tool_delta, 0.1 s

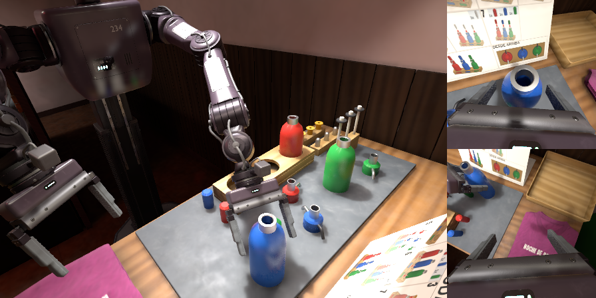R -251 330 283, 42 89 -16, -36 0 -93, 110. L 54 462 360, 22 73 -64, -95 0 -32, 106. Base. Camera 585, -4 53 85, 100 8 0

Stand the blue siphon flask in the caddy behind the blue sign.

R500500500 L500500500500500500464 B500500500
